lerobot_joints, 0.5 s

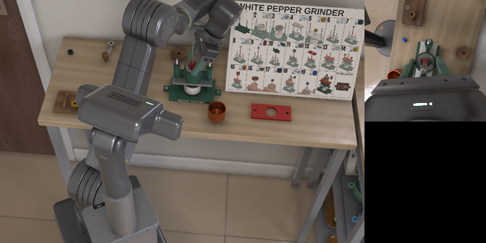R joints 53 47 64 19 85 47, 396 -421 132, 11 40 -91, 97 -25 1, 56. Torso joints 467. Base. Camera -630 86 1372, 54 -25 -80, -41 -91 1
{"j1.pos": 52.6, "j2.pos": 46.8, "j3.pos": 63.6, "j4.pos": 19.0, "j5.pos": 85.1, "j6.pos": 47.5, "grip.pos": 51, "t1.pos": 467.3, "forward.pos": 0.0, "left.pos": 0.0, "turn_left.pos": 0.0}

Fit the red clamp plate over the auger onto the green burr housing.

{"j1.pos": 52.5, "j2.pos": 45.8, "j3.pos": 63.0, "j4.pos": 18.4, "j5.pos": 86.2, "j6.pos": 48.3, "grip.pos": 53, "t1.pos": 467.4, "forward.pos": 0.0, "left.pos": 0.0, "turn_left.pos": 0.0}
